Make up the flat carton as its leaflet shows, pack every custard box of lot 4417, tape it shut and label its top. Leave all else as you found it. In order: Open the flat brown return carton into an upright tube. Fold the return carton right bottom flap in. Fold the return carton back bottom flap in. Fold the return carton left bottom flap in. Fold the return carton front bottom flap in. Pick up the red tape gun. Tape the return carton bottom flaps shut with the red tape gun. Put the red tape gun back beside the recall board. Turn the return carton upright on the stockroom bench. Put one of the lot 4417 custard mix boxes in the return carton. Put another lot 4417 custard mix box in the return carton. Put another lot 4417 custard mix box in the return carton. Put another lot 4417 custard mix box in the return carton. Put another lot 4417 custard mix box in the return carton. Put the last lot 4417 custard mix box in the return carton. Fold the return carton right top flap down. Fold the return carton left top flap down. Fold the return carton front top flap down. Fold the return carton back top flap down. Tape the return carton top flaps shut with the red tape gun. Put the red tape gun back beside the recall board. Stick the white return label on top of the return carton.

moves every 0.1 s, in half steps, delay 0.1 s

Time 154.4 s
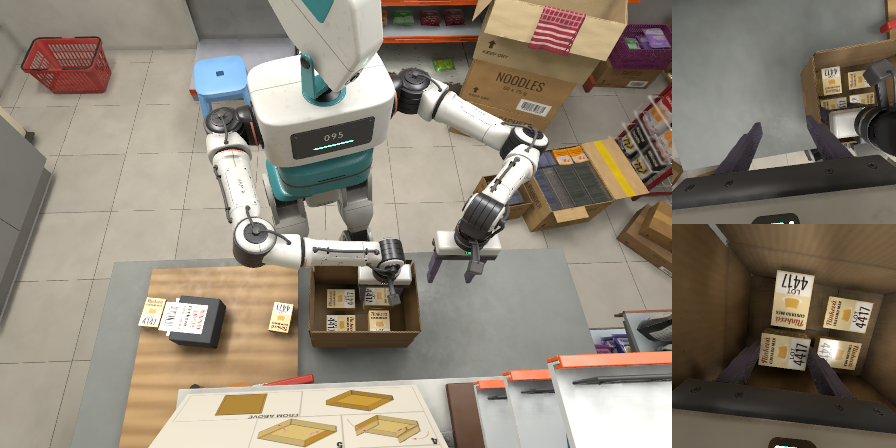C563 R531771333500600493400500501079e457686336 L569727331500599486400500500080e611684398

hold
R498500499500500500521
hold
hold
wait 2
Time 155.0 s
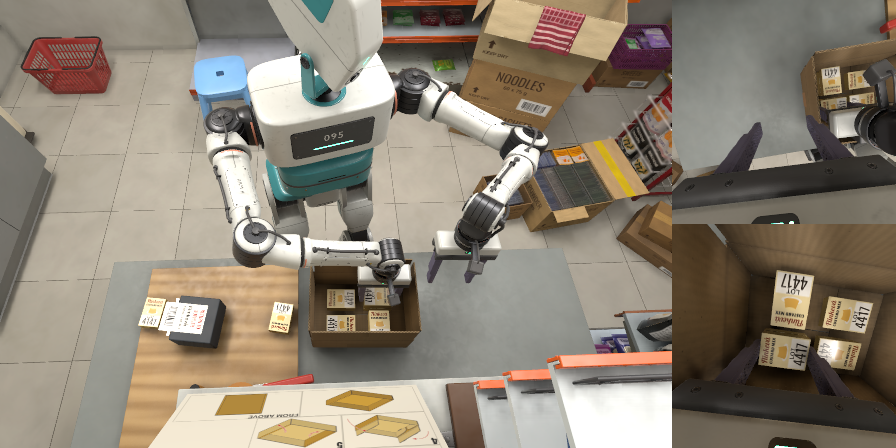C563 R530771332500600493400500501100e457686336 L569727331500599486400500500080e611684398

hold
R500480500
R500448500
R500416500
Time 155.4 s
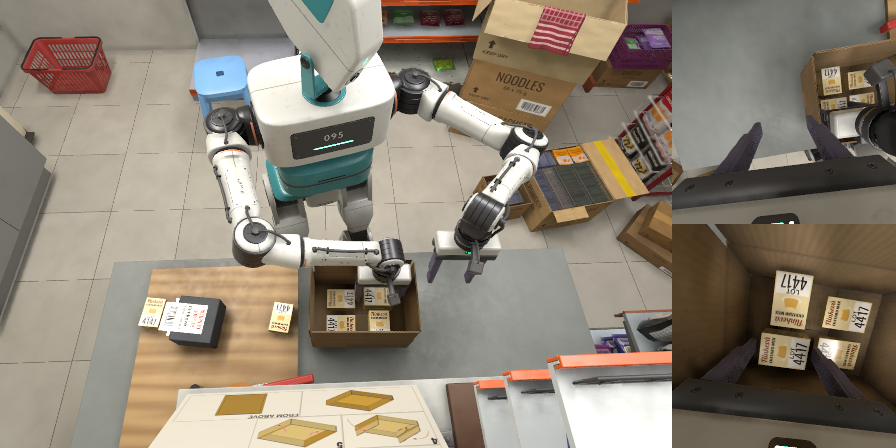C563 R530768332500600493400500501100e457684336 L569727331500599486400500500080e611684398

R500394500
R500382500e493436506
R496382498
R482400492503508497500
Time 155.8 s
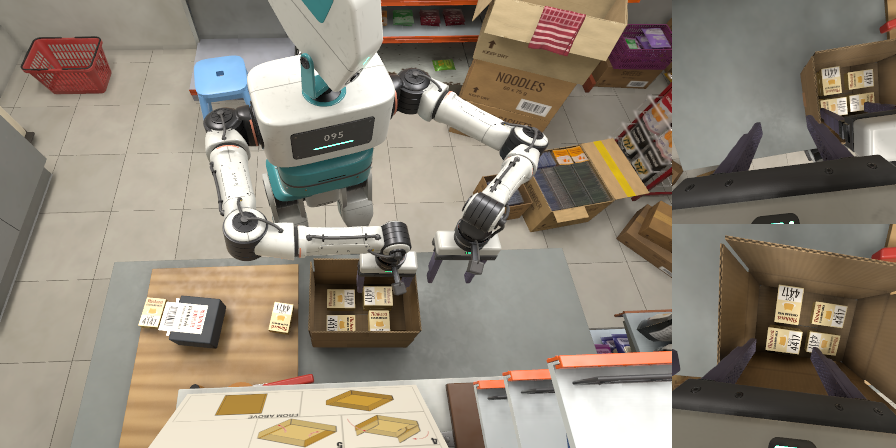C563 R530744332500600493400501501100e455671337 L569727331500599486400500500080e611684398

R460434483511524490500
R442462473518536484500
R431476468521542483500
R429482467521542483500e394508493
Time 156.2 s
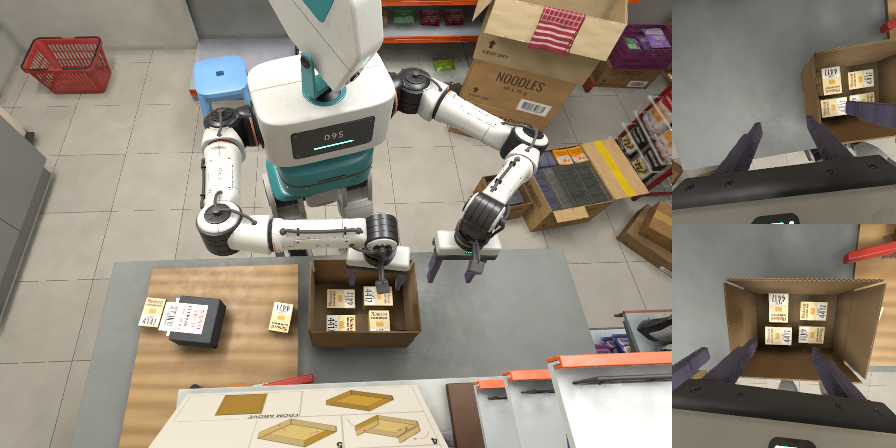C563 R521730328509600501403509521100e437670334 L569727331500599486400500500080e611684398

R430486465521542483500
R428488465519542482500
R428494465519542482500
R429496463521544481500
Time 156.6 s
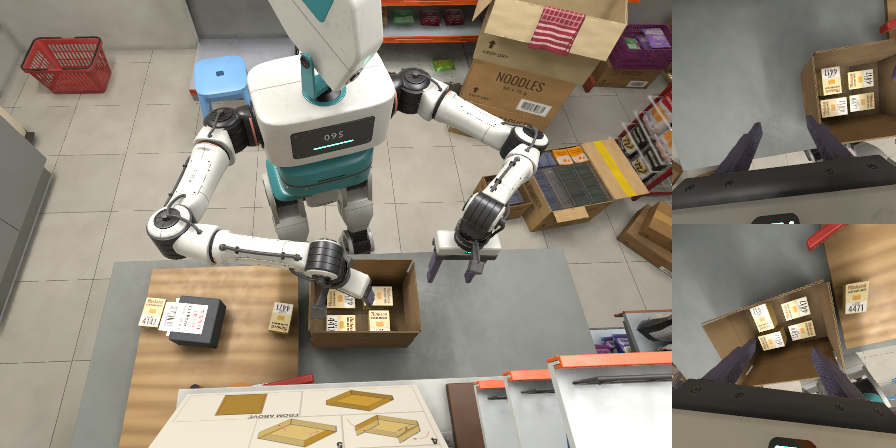C563 R505727320525596510417517553100e413674336 L569727331500599486400500500080e611684398

R429498463521544481500
R429500463519542482500
R430504461519542482500
R430508461519542482500
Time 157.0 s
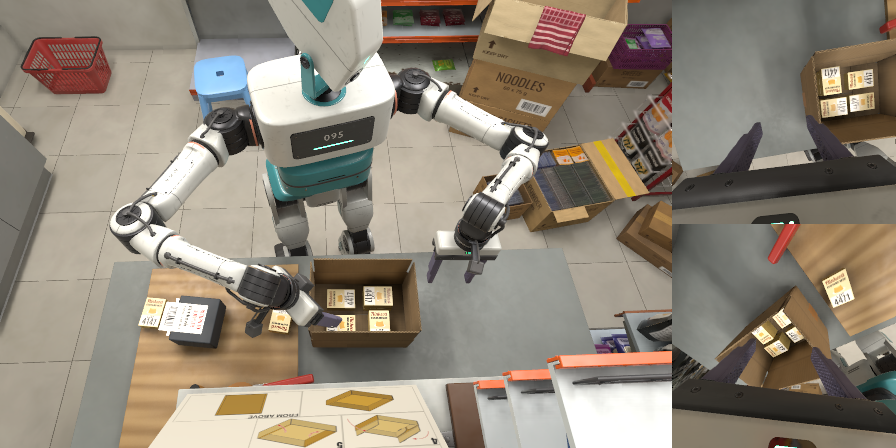C563 R489727312543589512442517579100e394680343 L569727331500599486400500500080e611684398

R431510459519542482500e433520543
R431512459519542482500e439514545
R429516458521542483500
R427520457521542483500
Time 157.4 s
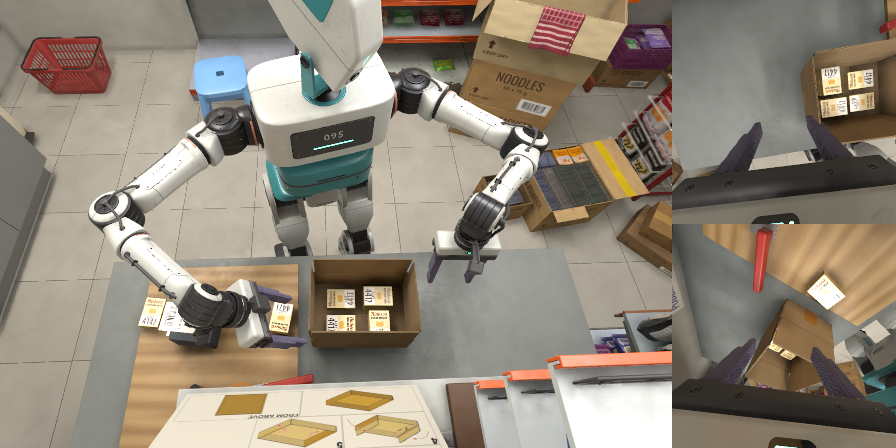C563 R471730302561579507477509597100e380685353 L569727331500599486400500500080e611684398

R427524457519542482500
R444520467513534484500
R474508484
hold
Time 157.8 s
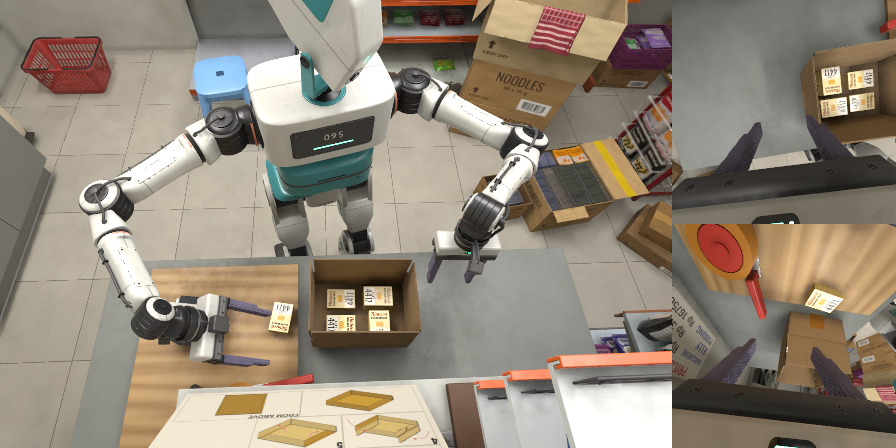C563 R459734296570572500500500600100e374688361 L569727331500599486400500500080e611684398

R502500501
hold
hold
R532514507500500500460 L462522501
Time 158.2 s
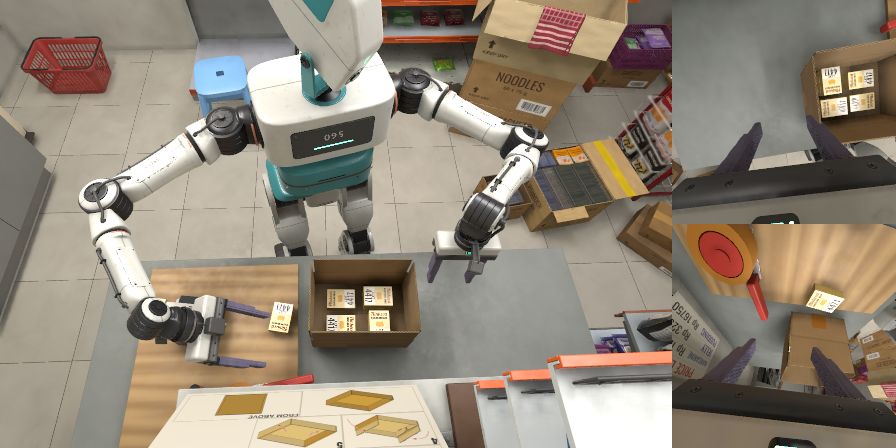C563 R459734296570572500500500600100e374688361 L569727331500599486400500500080e611684398

R563528514500498500460 L427544503500498500500
R575536517502498501460 L414552502
R572530514500498500460 L415546500498498499500
R565518511500498500467e526502474 L423532502
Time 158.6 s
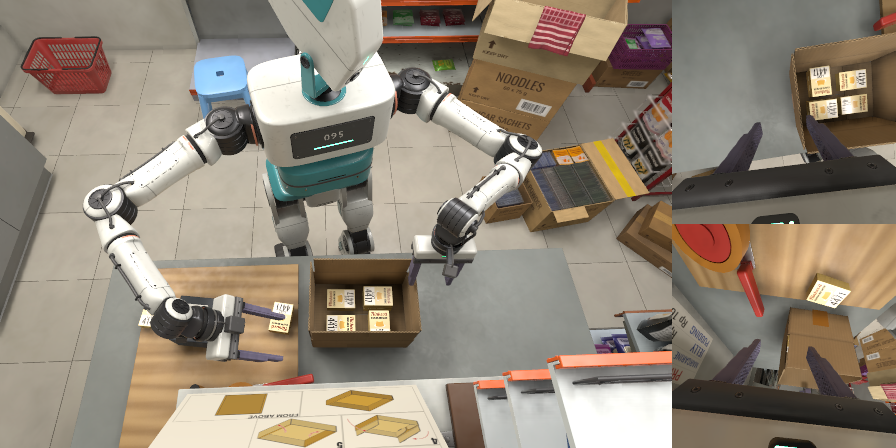C563 R472740299569572501499500600062e379690355 L554736332500599486400500499080e605689391

R556508507500500500500e526498476 L429520502
R558502503e528498475 L433510499
R560506502e534498471 L435508498
R561514500 L440516498501500503500
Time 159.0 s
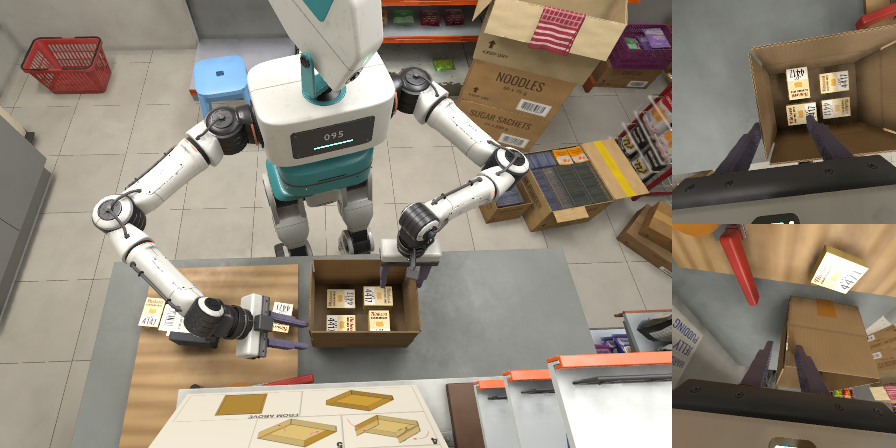C563 R485742300569572501498500600040e385689349 L538740332501599486400501499081e596690383

R558524501 L444526498
R549532502 L451538498
R539536501 L459546500
R527538499 L471550501
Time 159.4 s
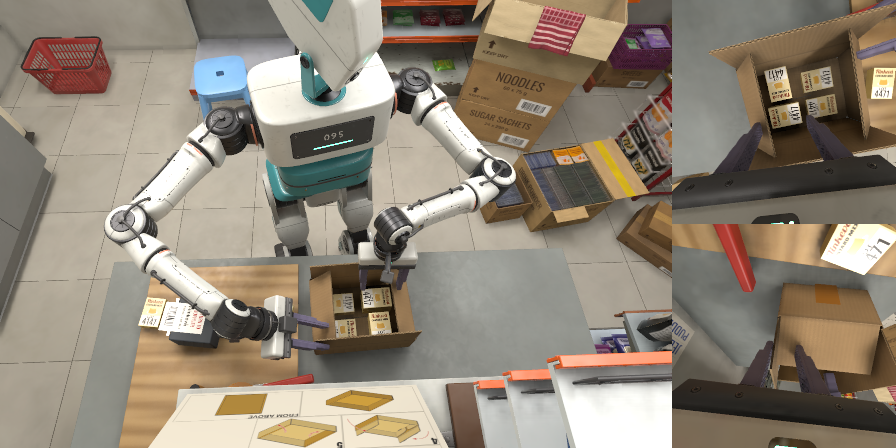C563 R497747300569572501498500600040e392692345 L527746332501599486400501499080e589693379

R518538499 L480550500
R512534498 L491542500
R507526499 L497530501
R503516497 L502518501
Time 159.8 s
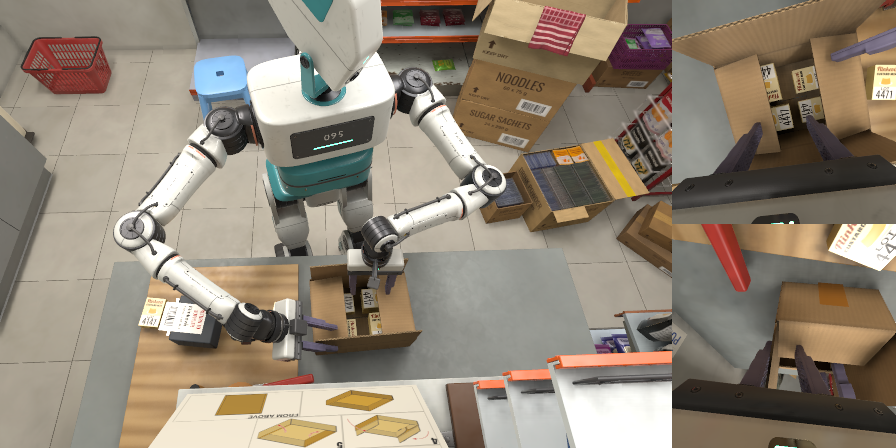C563 R500753300570572502498500600040e394694344 L523754332501599486400501499080e587698378

R501510498
hold
hold
R498506499500500500460
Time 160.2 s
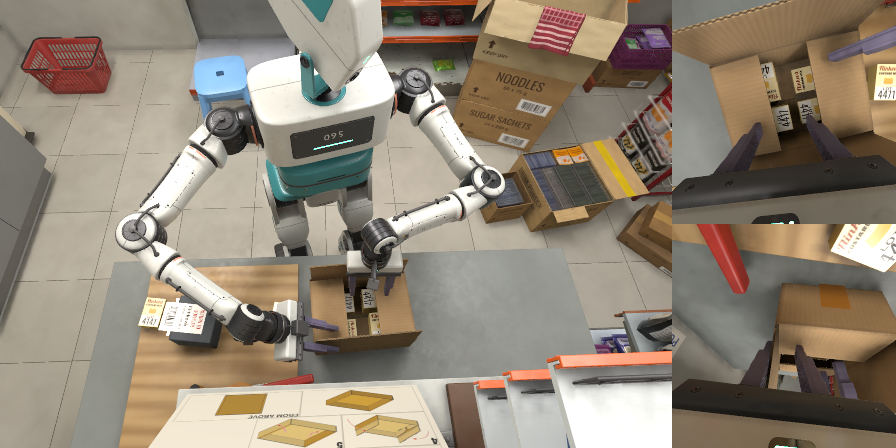C563 R501754300570572501498500600040e394695344 L523756332500599486400500499080e588698378

hold
hold
hold
hold
